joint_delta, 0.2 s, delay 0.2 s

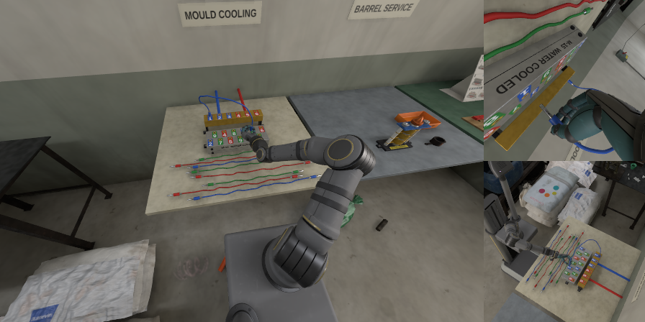R joints 49 52 53 114 -20 -45 -114, 637 7 140, 91 -40 -11, 41 91 0, 8, tips 14 27 105, 20 49 106, 5 47 105. Torso joints 558. Base. Head -9 52. Camera 14 146 674, 62 -9 -78, -15 -99 0

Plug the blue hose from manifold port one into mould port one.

R458556476431483514495492t503527488i497486494m499490495 B500500500
